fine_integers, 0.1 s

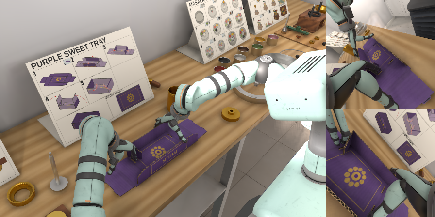R 519 -70 26, -27 1 -96, 96 -3 -27, 81, tips 12 -32 88, 17 110 90, 3 111 91. L 537 133 34, 1 14 -99, 0 99 14, 81, tips 13 10 103, 18 -89 104, 3 -88 105. Base. Camera 45 518 784, 51 -58 -64, -72 -69 4
51935,-7020,2579,-20989,-20419,2776,8060,1233,-3175,8827,1721,10992,9025,327,11080,9081,53749,13275,3441,-24,31254,2169,8060,1259,1032,10330,1770,-8896,10428,331,-8846,10532,0,0,0

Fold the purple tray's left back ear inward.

52023,-7122,1647,-21198,-20574,2545,8060,1334,-2579,9415,1821,10992,8925,329,11017,9049,54546,11074,3380,19,31290,2155,8009,1270,1025,10396,1779,-8905,10425,331,-9046,10532,-5,0,1
